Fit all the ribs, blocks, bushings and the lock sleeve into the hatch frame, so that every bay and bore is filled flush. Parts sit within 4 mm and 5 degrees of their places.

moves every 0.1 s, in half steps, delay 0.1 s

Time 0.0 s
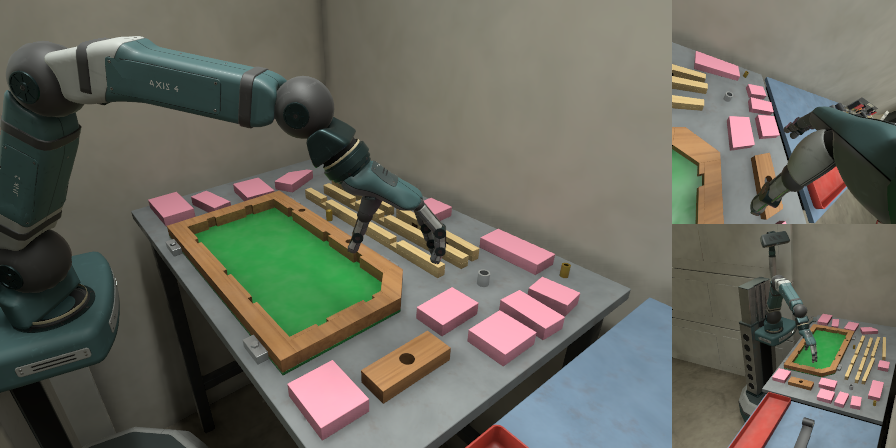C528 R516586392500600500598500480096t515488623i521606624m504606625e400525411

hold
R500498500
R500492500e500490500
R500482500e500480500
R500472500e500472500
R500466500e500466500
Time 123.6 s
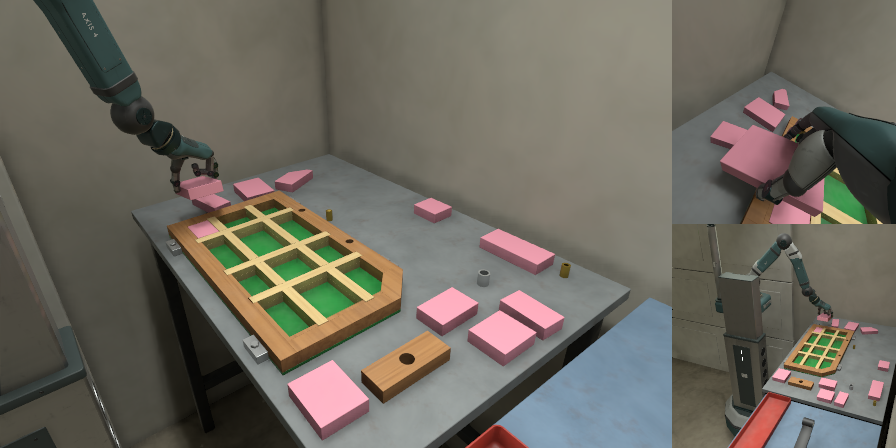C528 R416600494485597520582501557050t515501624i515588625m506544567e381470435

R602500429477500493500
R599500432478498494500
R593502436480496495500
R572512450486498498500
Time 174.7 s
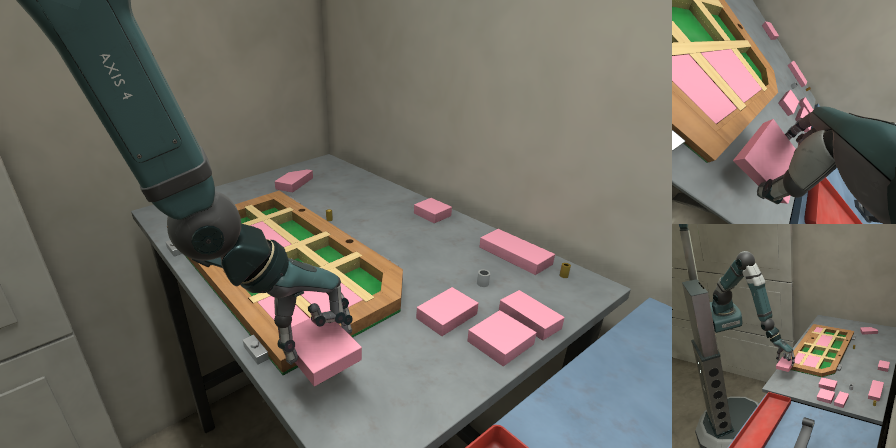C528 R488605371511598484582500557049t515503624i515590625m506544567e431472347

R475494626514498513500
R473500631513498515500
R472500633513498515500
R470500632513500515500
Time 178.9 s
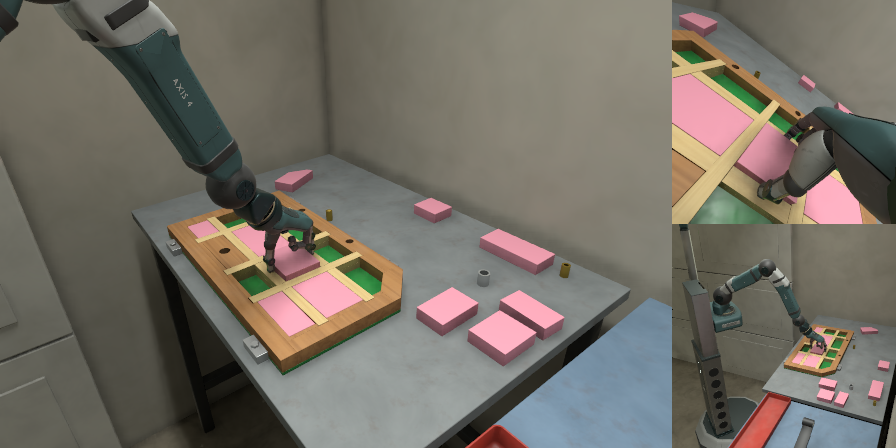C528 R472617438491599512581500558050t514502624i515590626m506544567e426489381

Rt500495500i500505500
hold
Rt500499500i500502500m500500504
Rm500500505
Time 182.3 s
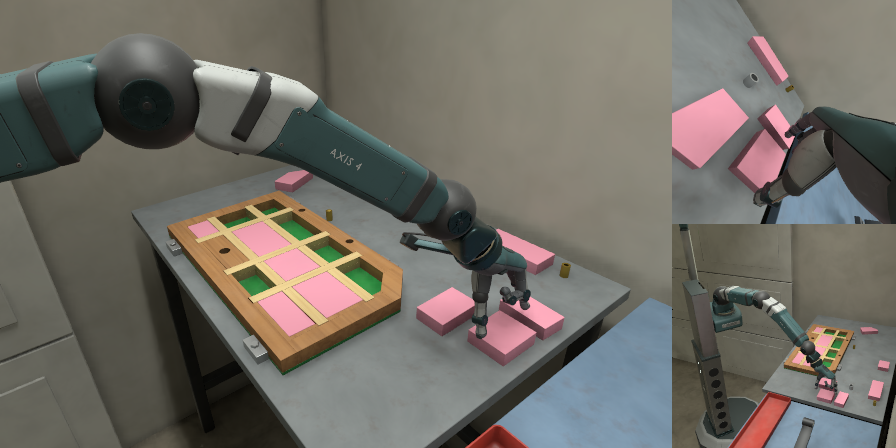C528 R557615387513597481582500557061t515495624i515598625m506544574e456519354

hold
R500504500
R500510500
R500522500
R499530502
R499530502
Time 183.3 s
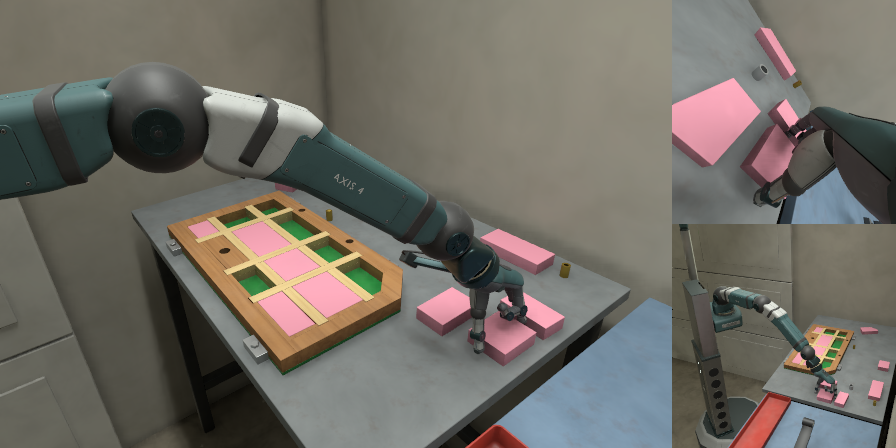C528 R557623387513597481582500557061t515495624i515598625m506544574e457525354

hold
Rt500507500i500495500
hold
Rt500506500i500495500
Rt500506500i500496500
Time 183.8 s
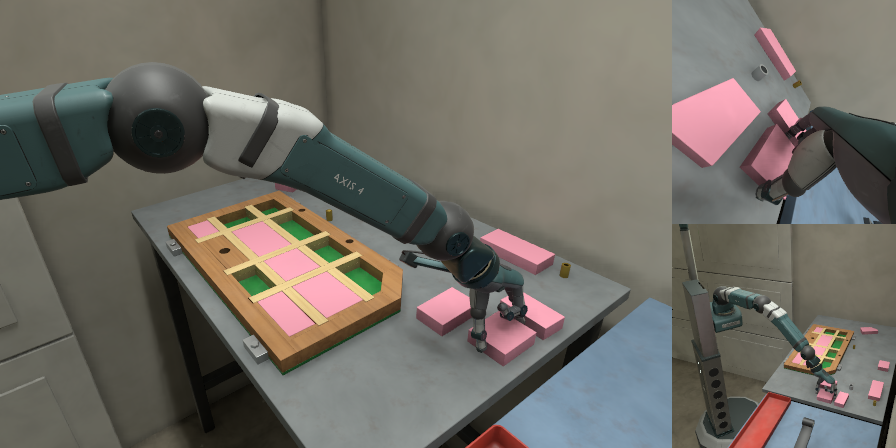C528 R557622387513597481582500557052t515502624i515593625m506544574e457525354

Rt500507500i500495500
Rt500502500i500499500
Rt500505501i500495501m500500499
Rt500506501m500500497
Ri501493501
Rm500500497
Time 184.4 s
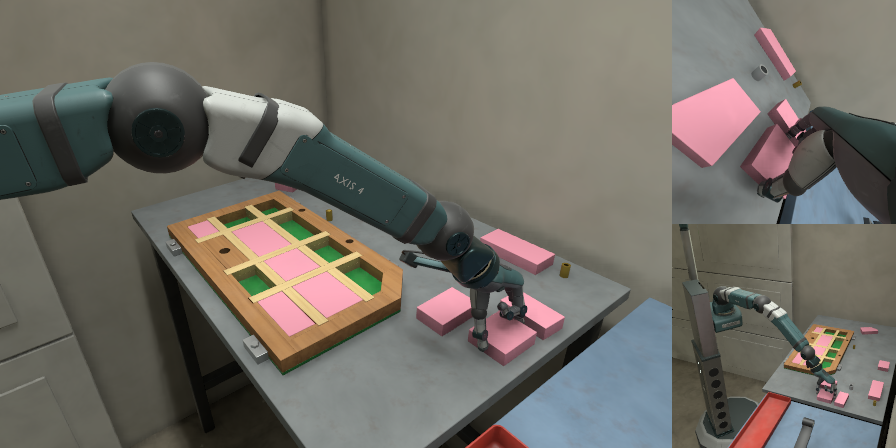C528 R557622387513597481582500557049t515504625i515592626m506544572e457525354

Rt500506500m500500497
Ri500494500m500500497
hold
R500498500m500500498
R500490500
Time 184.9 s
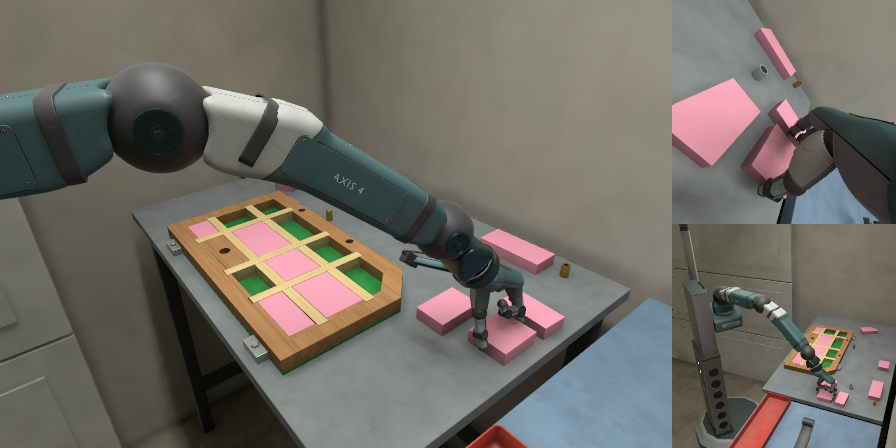C528 R557622387513597481582500557049t515504624i515591625m506544568e457525354

R499476502
R494452504
R485430508502500501500
R466420526505502503500
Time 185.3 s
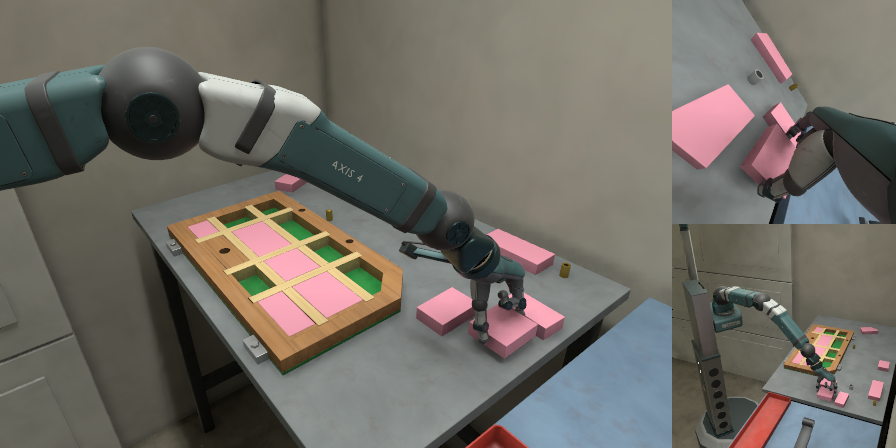C528 R557617388513597481582500557049t515504624i515591625m506544567e456520354

R443426546509502504500
R422450562511502505500
R408474571513502506500
R404490576514502509500
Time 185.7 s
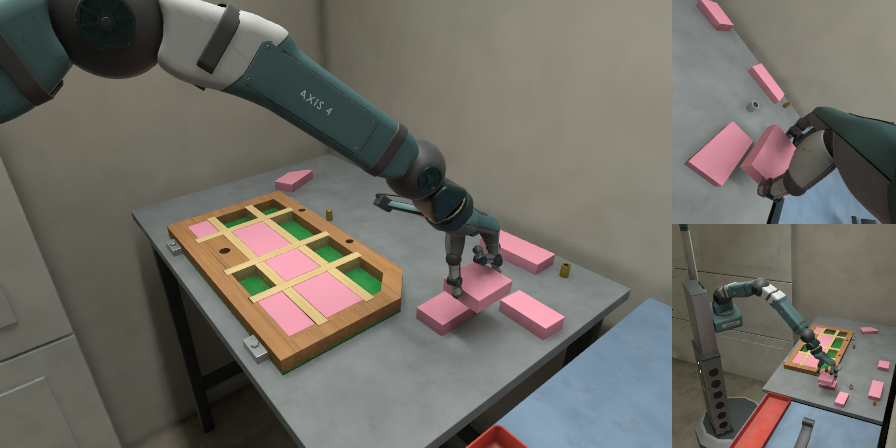C528 R545602397511599487583498556049t515504624i515591625m506544567e449502357

R403498578514502509500
R402500580514502509500
R402500580514502509500
R402500580513500511500
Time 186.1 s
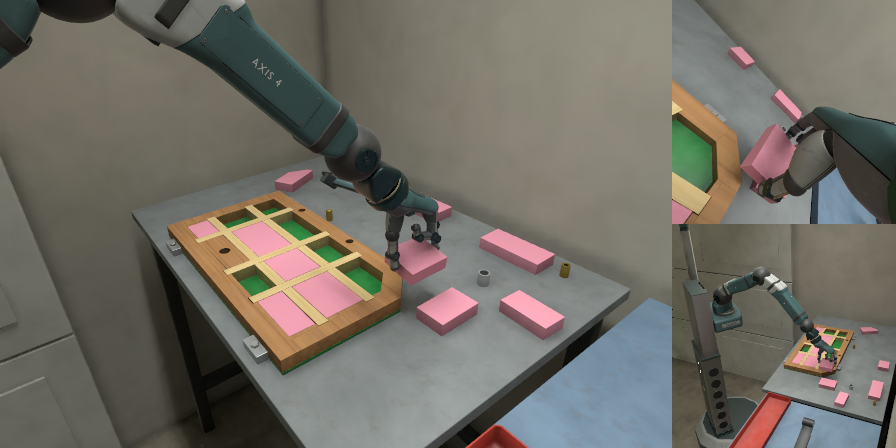C528 R524601414506600497584497555049t515504624i515591625m506544567e441492364

R402500580513500511500
R401500581513500511500
R401500581513498511500
R402500580510498511500
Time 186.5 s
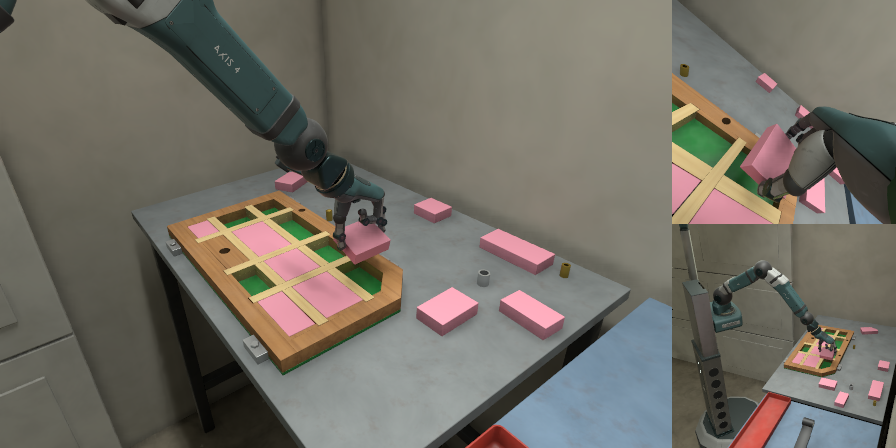C528 R503601431499600507584497554049t515504624i515591625m506544567e432487371

R402500580510498511500
R399500581510498511500
R399500581510498511500
R399500581509498513500
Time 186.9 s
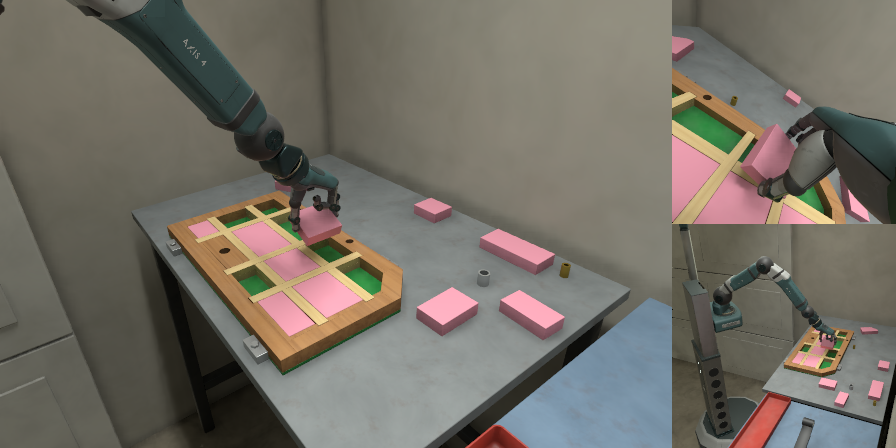C528 R482601448490598515583500555049t515504624i515591625m506544567e424485379

R401500581509498513500
R402500580509498513500
R400502579509498513500
R404506576507498512500t502506500m500500499
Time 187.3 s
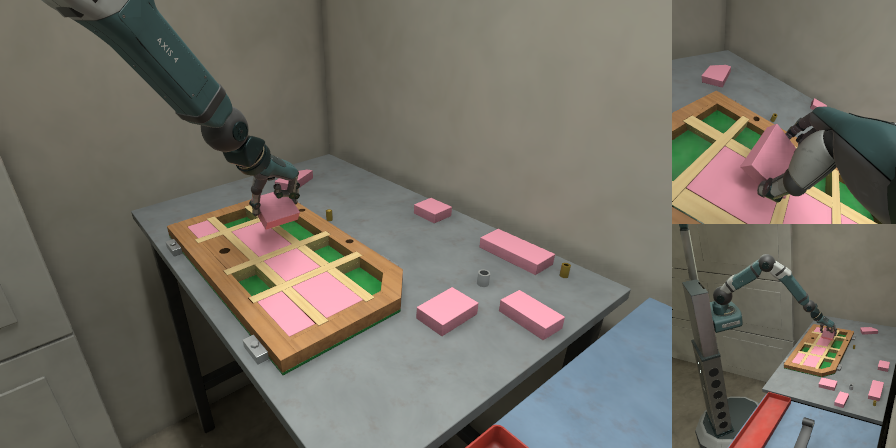C528 R460601466481596521582504557049t515504624i515591625m506544567e415485386

R413512571506498512500
R432524554504500511500
R454530536504500506500
R475522519503500504500t499506500
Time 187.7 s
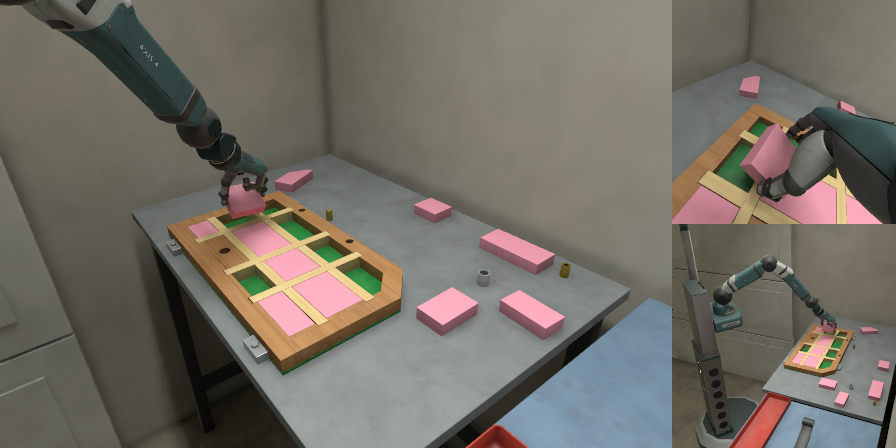C528 R442604481472593525581509558049t517504624i515591625m506544566e408490394

R490508506
R496500503
hold
hold
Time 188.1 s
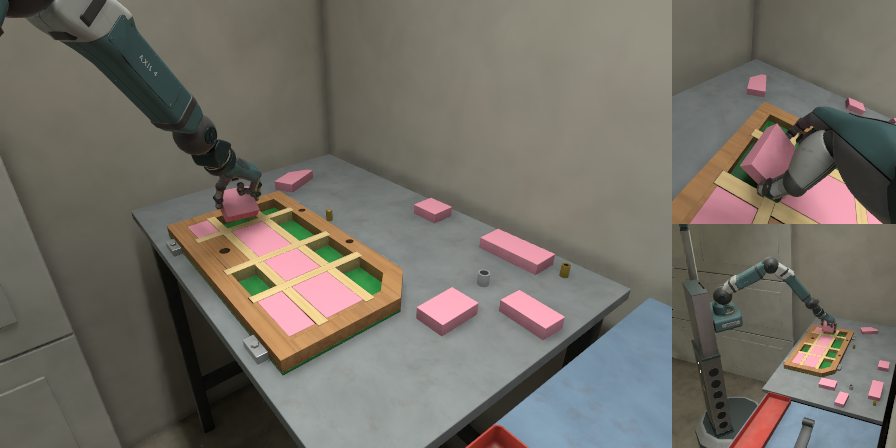C528 R439607483471592526581510558049t516504624i515591625m506544566e407492396

hold
R500508500
R502516501
R498518504
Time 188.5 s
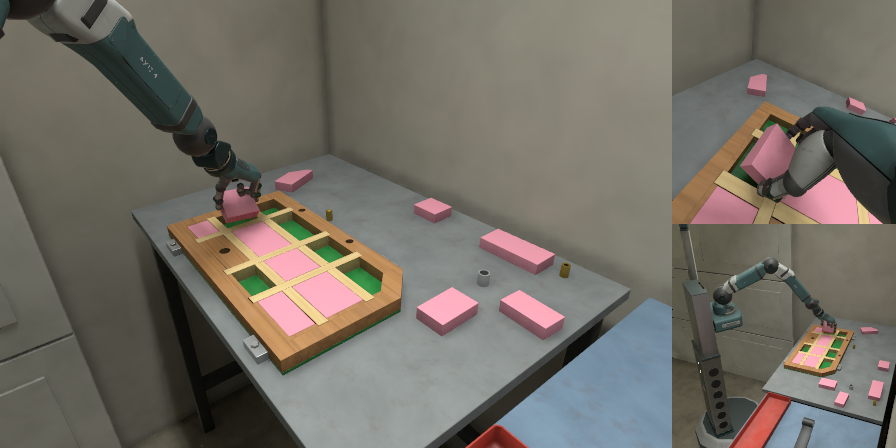C528 R439608483471592526581510558049t516504624i515591625m506544566e407493396

R497516507502500501500
R493512510
R493508510502500501500
R494508508
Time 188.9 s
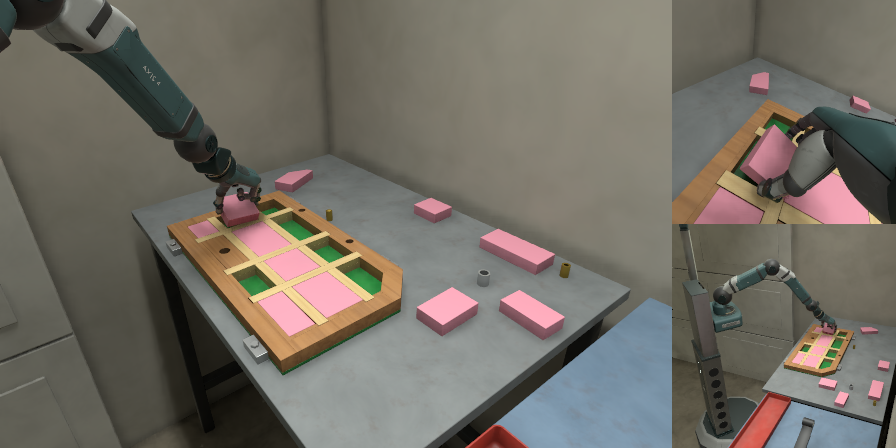C528 R438611485470592526581509558049t516504624i515591625m506544566e407496398

R495506506502500501500
R492508507
R491510509502500501500
R491512509
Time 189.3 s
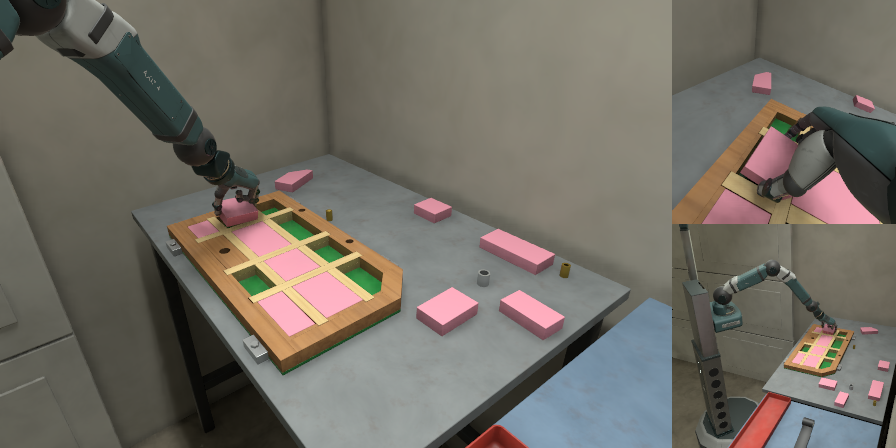C528 R436613487470591527581509558049t516504624i515591625m506544566e407498399

R494510508502500501500
R496508505
R496506503
R496504505
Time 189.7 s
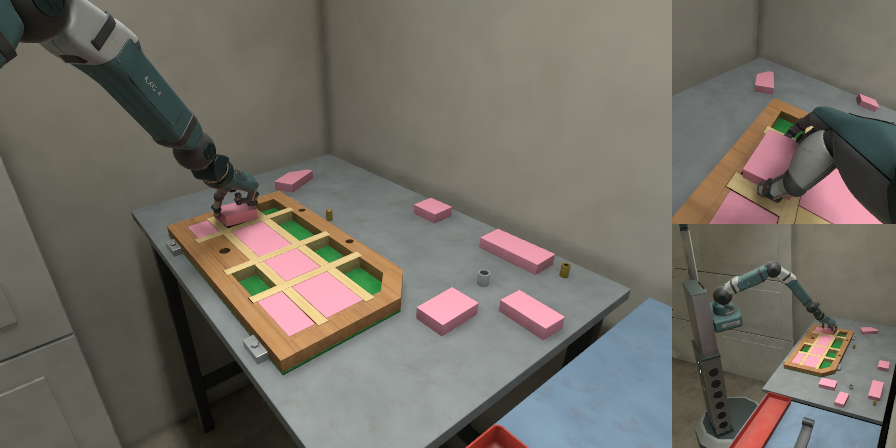C528 R435615488470591528581509558049t516504624i515591625m506544566e407500400

R495502506
R495502506501500503500
R497504507
R504502506500500500500
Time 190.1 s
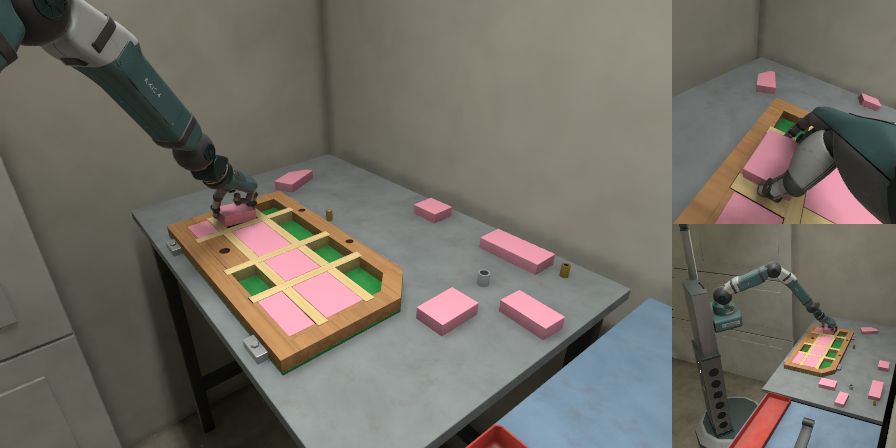C528 R434615489469591529581510558049t516504624i515591625m506544566e406501400

R509502504
R507506499505500498500
R502508496511500496500
R500506496511500496500
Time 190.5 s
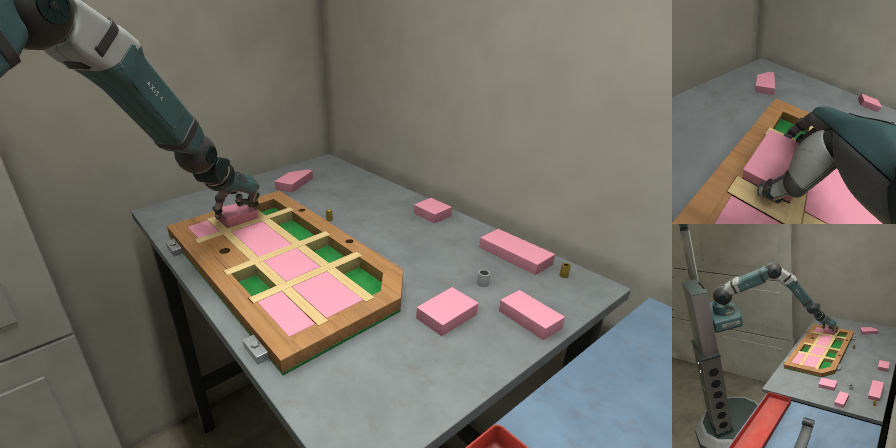C528 R435616490470590531581507558049t515503624i515591625m506544566e407502401

R500504496508500497500
R498504495508500497500
R497504496508500497500
R497504496
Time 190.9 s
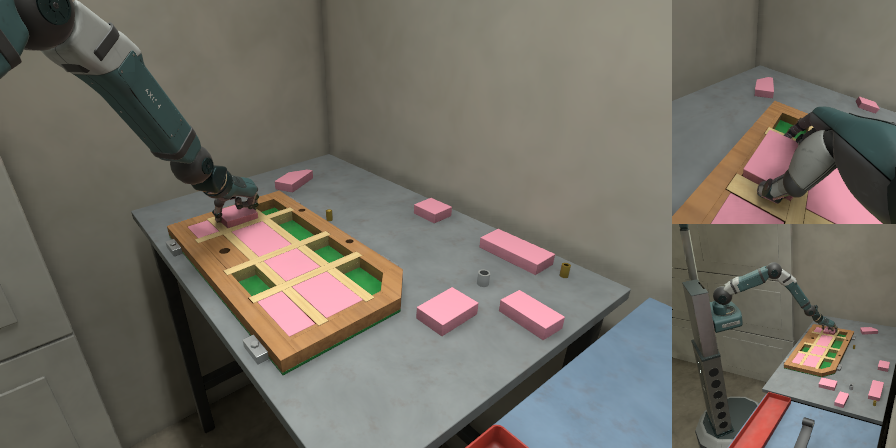C528 R435617489473589537581501558049t515503624i515591625m506544566e407502401

hold
hold
Rt500505500i500496500
Rt500502500i500499500
Rt500499500i500501500
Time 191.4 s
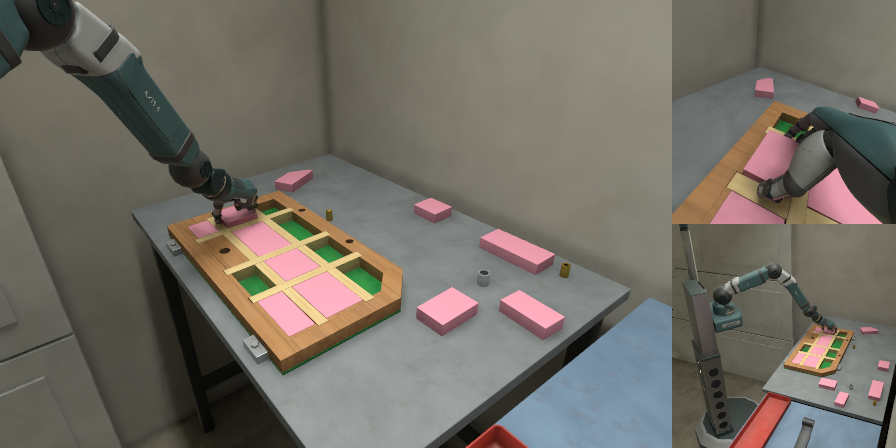C528 R435618489473589538581500558049t515503624i515591625m506544566e407502401

Rt500496500i500503500
Rt500495500i500504500
hold
Ri500501500m500500504
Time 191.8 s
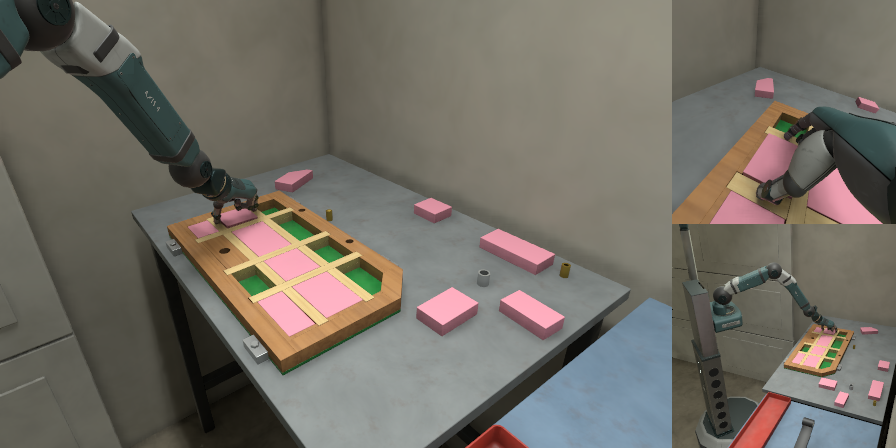C528 R435618489473589538581500558054t515500624i515594625m506544566e407502401

Rm500500506
Rm500500506
R500498500m500500504
hold
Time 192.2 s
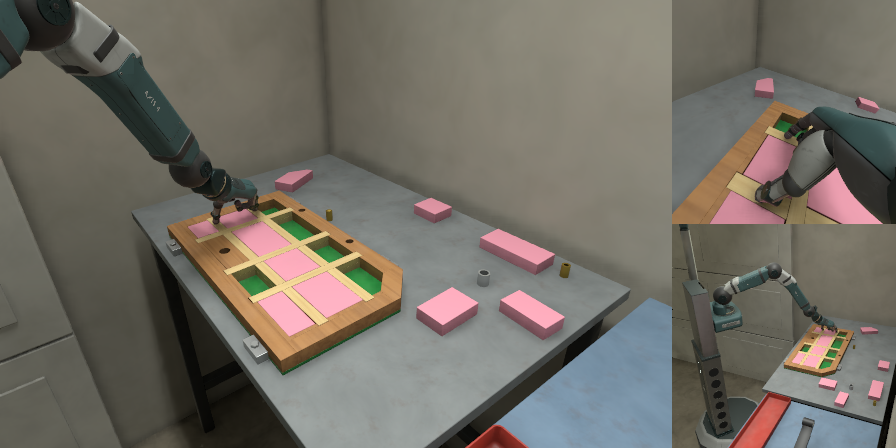C528 R435618489473589538581500558056t515498624i515596625m506544571e407502401

R500498500m500500502
hold
hold
R494488499499496497500t500497500i500503500
R482476496499490493500
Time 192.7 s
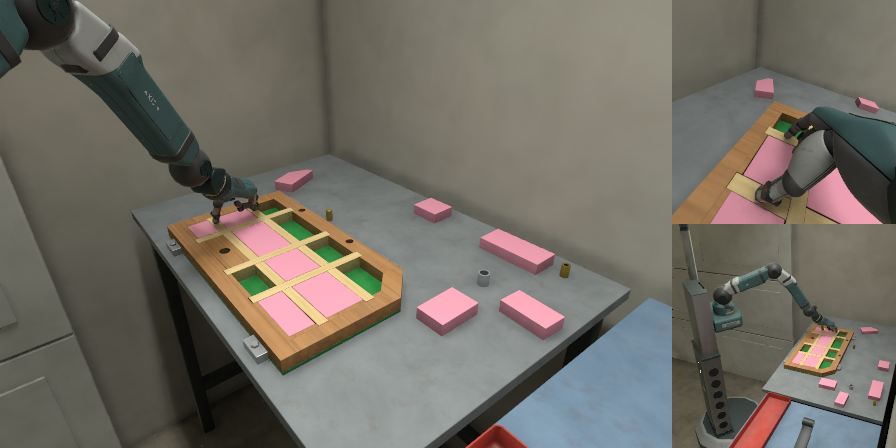C528 R435617489473589538581500558056t515498624i515596625m506544574e407502401

R453460487496478485500
R425452480493464477500
R399466474491450467500
R381486470490442460500
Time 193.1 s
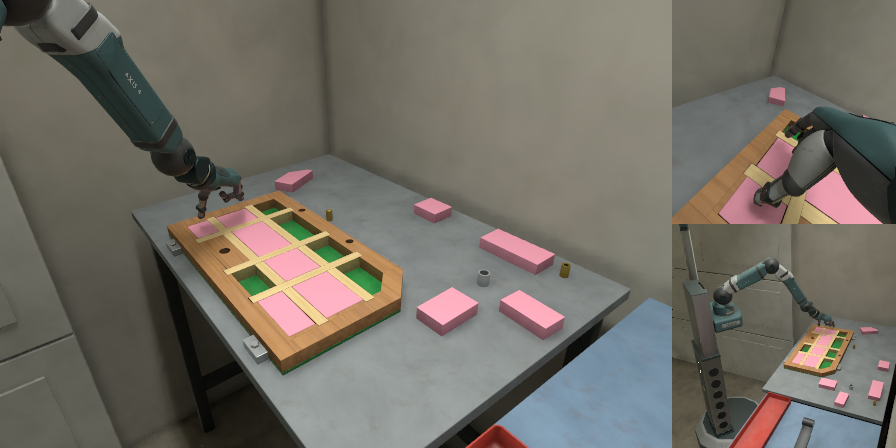C528 R426610486478592531570493571061t515495624i515599625m506544574e402493398

R374498467491438458500
R371500465492436456500
R368500466495434455500
R369500464497434456500
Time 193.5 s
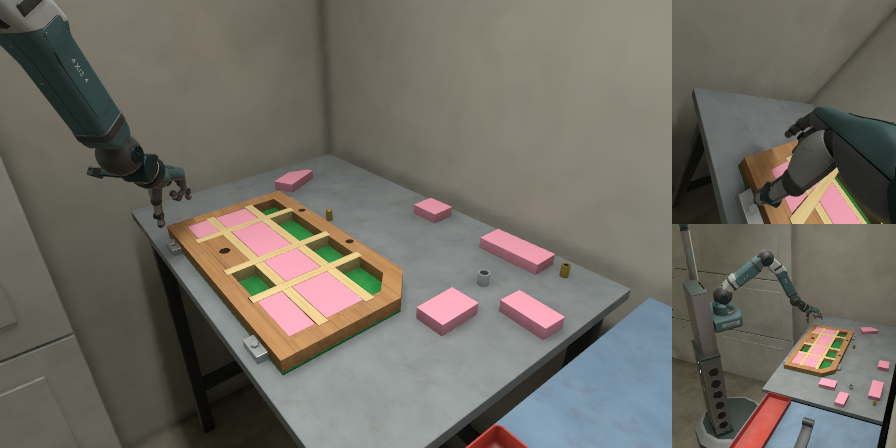C528 R401608478497598519527483595061t515495624i515599625m506544574e390485397

R371502465498434457500
R371502463501434456500
R372504461505432458500
R374504462507434457500
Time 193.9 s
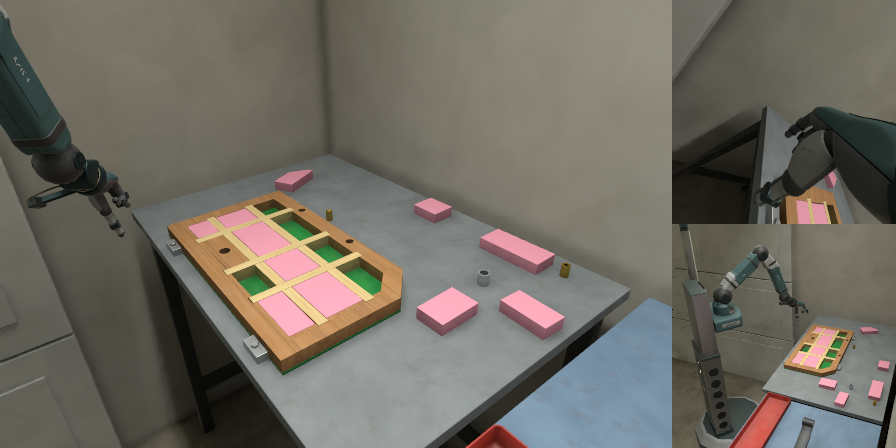C528 R375608470521595523472483595061t515495624i515599625m506544574e376481395

R379504462508436460500
R389506463509440462500
R414512470507454472500
R441518481504470482500
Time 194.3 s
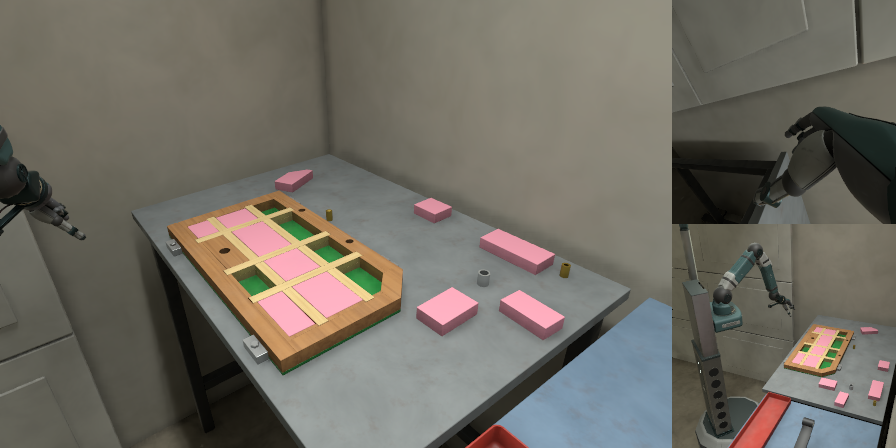C528 R351608463534584542428495569061t515495624i515599625m506544574e362481393

R467516491502484492500
R487508496501494498500
hold
R498500499
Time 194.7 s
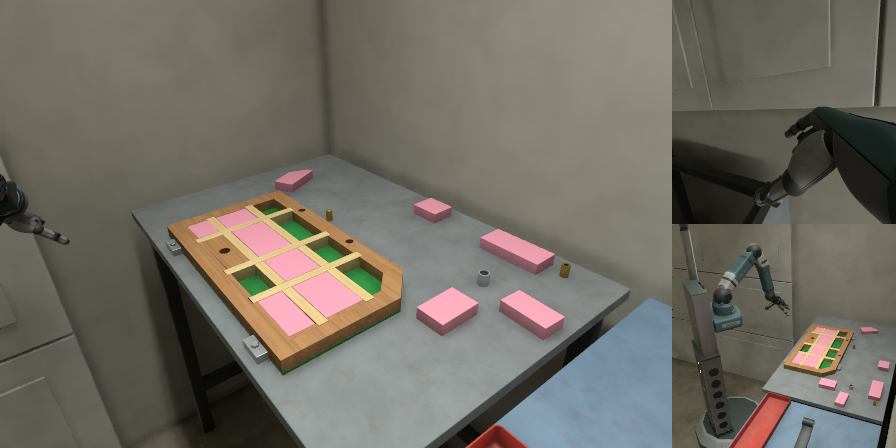C528 R343611461535580549419500558061t515495624i515599625m506544574e357483394

hold
hold
hold
B504500494
B510500484
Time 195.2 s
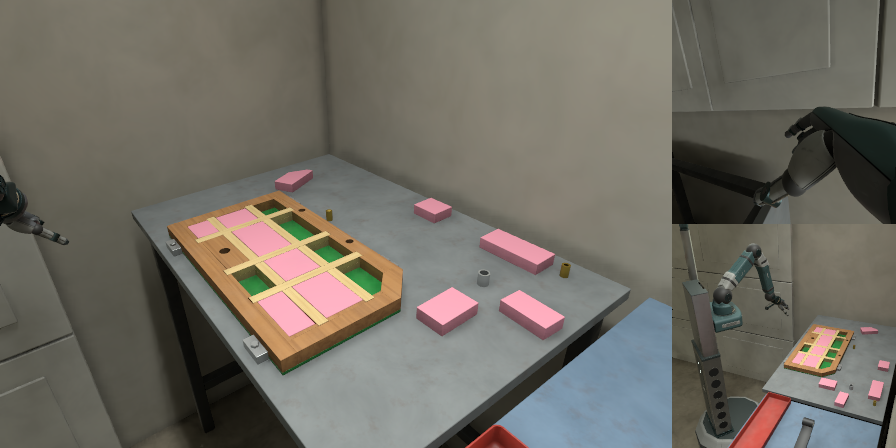C528 R342611461535580549419500558061t515495624i515599625m506544574e357483394

R501502503500500500500 B518500472
R503502504 B525499461
B532499450
B537498442
